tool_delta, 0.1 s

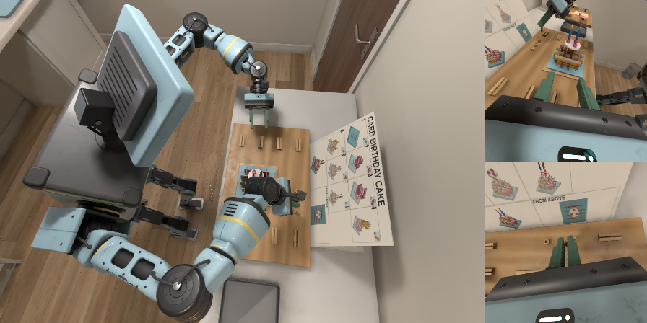R 162 783 198, 61 79 1, 1 0 -100, 7. L 43 758 495, -1 38 -93, -100 1 1, 44. Base. Camera 898, -2 91 41, 100 3 0

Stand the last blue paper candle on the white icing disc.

R495473455500500500497 L500500500500500500500
